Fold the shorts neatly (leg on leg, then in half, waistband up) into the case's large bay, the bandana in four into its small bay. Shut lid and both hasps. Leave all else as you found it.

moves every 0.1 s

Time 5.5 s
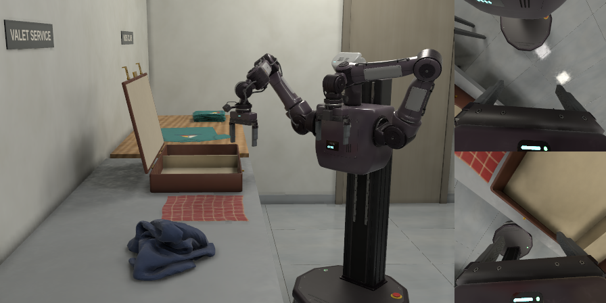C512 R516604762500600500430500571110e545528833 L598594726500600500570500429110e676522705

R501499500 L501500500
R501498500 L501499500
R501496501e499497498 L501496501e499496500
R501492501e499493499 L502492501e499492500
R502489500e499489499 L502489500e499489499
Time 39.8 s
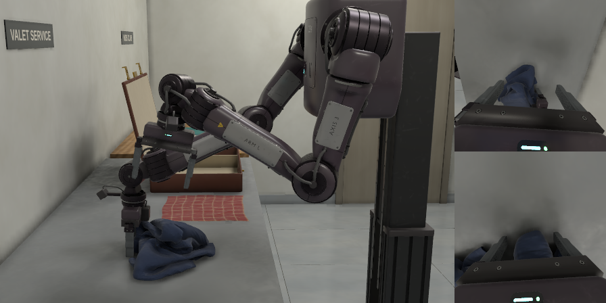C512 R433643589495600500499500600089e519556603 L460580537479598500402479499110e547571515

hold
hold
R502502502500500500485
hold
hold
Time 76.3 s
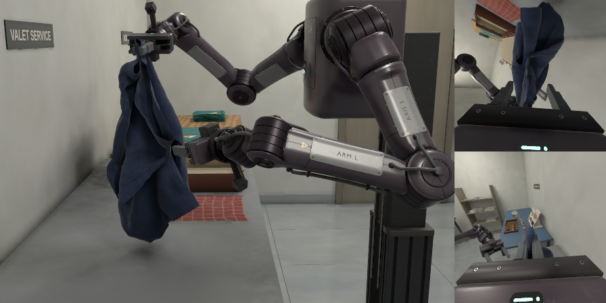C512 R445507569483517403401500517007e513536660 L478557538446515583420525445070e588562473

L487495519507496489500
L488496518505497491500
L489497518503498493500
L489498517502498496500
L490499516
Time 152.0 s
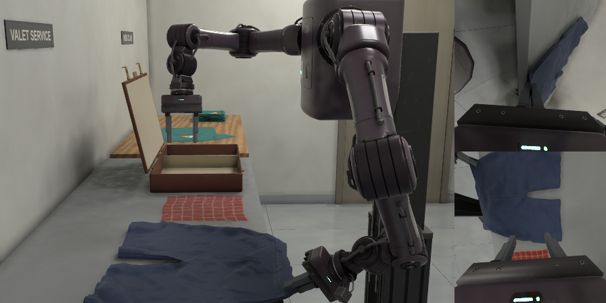C512 R468570603500598479400500500060e514502673 L532639519424554537442419500003e562550448

hold
hold
R501500500
hold
R502501499
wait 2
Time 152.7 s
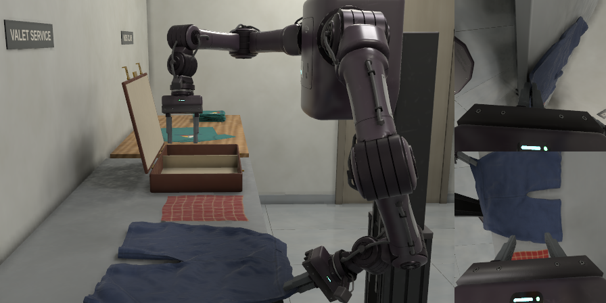C512 R469571602500598479400500500060e514502673 L532639519424554537442419500003e562550448

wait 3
B500500501
L500500500 B499499502
B499499503
L499499501500501501500 B500499504
B500499505
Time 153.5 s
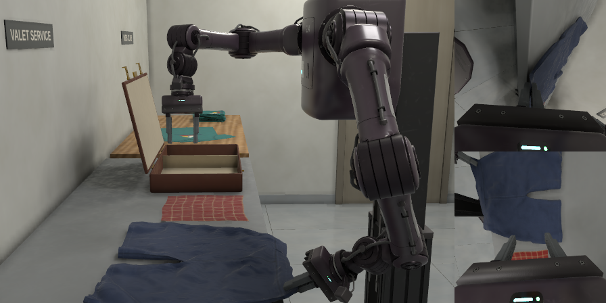C512 R469571602500598479400500499060e513502673 L532639519424553537443418499003e563550448

L499500500500501500500 B499499505
L498500500500501500500 B499499505
L499499500500501500500 B499498506
L499499500500501500500 B499498507
L498500501500502500500 B499498508
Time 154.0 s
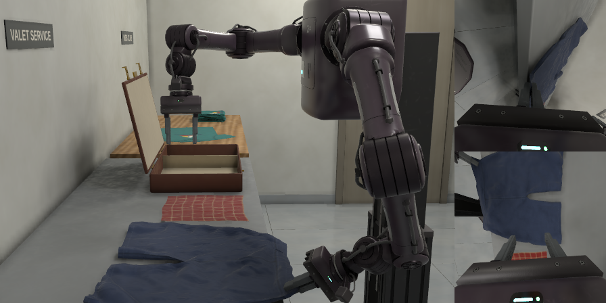C512 R468571600501598479400500496060e511502672 L533639519424553537442418499003e565549448

L497500501 B499498508
L497500500500502500500 B499498509
L497499500 B499497509
L497499501500502501500 B499497510
L497500501500503501500 B499497511
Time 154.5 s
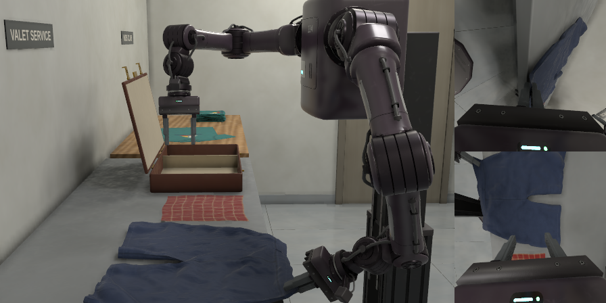C512 R467571597502598479400500493060e508502671 L533639519424553537443418499003e568548448

L497500501 B499497511
L496499500500502500500 B499497512
L495499501499503500500 B498497513
L495500501500503500500 B498497513
L496500501500502500500 B498496513
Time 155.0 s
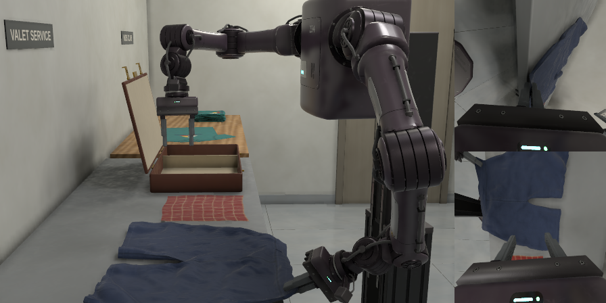C512 R466571593503598479401500488060e503502669 L533639519424553537442418499003e572546448

L496499501500503500500 B499496514
L495499501500503500500 B499496515
L494500501500503500500 B498496516
L494500501500503500500 B498496516
L495499501500503500500 B498496516
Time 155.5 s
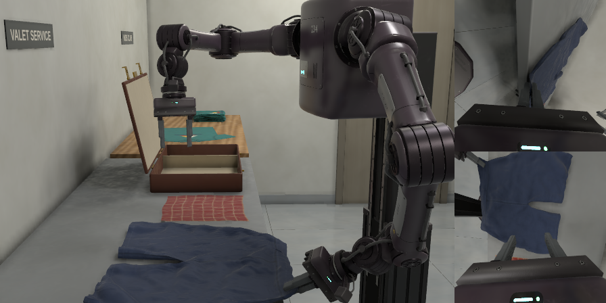C512 R465571589504598480402500482060e498502667 L532639519424554537442418499003e578544448

L495499501500503500500 B498496517
L494500502500504501500 B498495518
L493500502500504501500 B498495518
L493499501500504500500 B498495518
L493499501500504500500 B498495519
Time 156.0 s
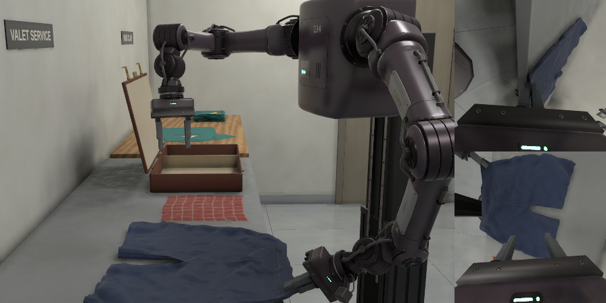C512 R465571583505598480403500475060e492502664 L532639519424553537443418500003e584543449

L494500501500503500500 B498495520
L494500501500503500500 B497495520
L493499502500504500500 B497495520
L493499502500505500500 B498494520
R501499501 L493499502500504500500 B498494521
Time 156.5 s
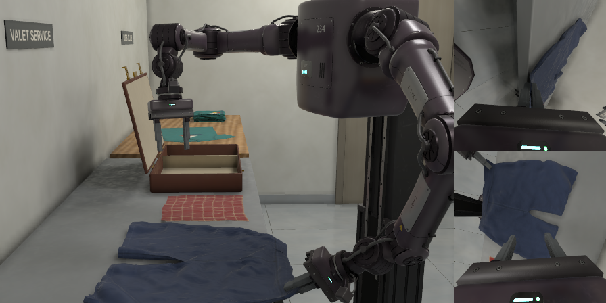C512 R465570577507598480405500468060e485502659 L533639519424553537442418499003e592541451

L492500502500504500500 B497494521
L491499502500504500500 B497495522
L493499502500504500500 B498495522
L493499501500505500500e490498498 B498494522
L492500501500505500500 B497494523
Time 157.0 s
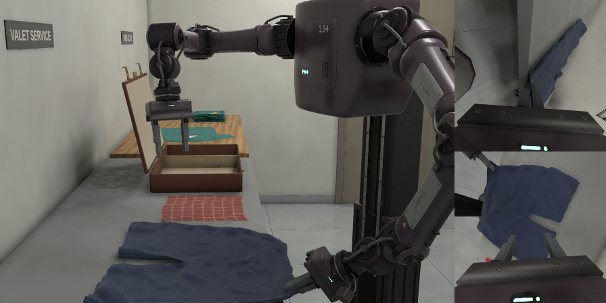C512 R465570570508598481409500460060e479502654 L533639518424553536442418499003e599539454

L491500502500505500500 B497494523
L492500502500504500500 B497494523
L492499502500504501500 B497494523
L492499502500505501500 B497494524
L492499502500505500500 B498493524
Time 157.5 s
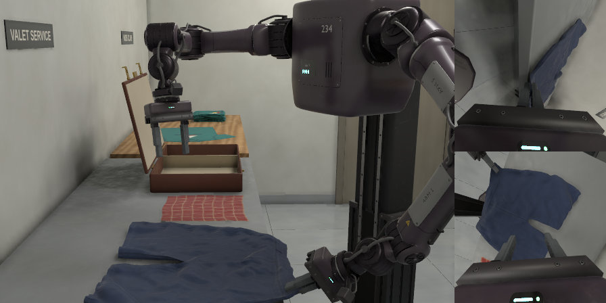C512 R466571563510598482413500451060e472502648 L533639519423553536443418499003e607538459

L491499501500504500500 B498493524
L491500502500505500500 B497494524
L491500502500505500500 B497494525
L491499502500505500500 B497493525
L491499502500505500500 B497493524
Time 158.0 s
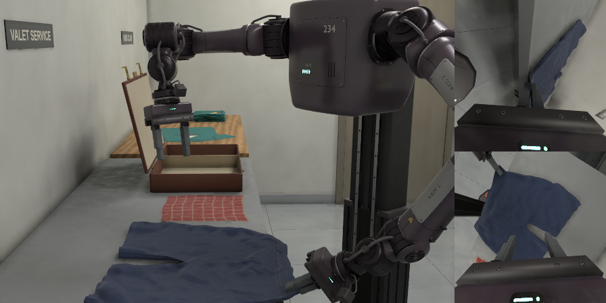C512 R467571556512598483418500443060e465502641 L533639518423553536443418499003e614538464

L491499502500505500500 B497494524
L491499502500505500500 B497494525
L491500502500504500500 B497493525
L491499502499504500500 B497493525
L491499502499505500500 B497494525
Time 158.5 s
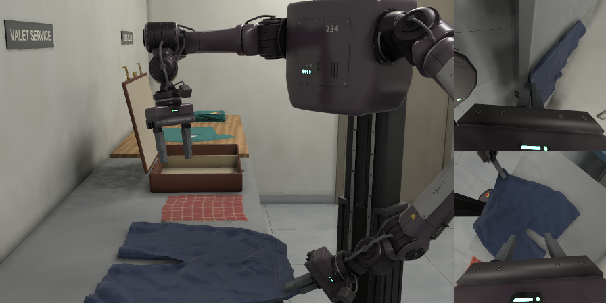C512 R470571549513598484424500436060e460502633 L533639518423554535442418499003e620538470

L491499502500505500500 B497494525
L491499501500505500500 B497493525
L491500502500505500500 B497493525
L491499502500505501500 B497493525
L491499502500505500500 B498494525
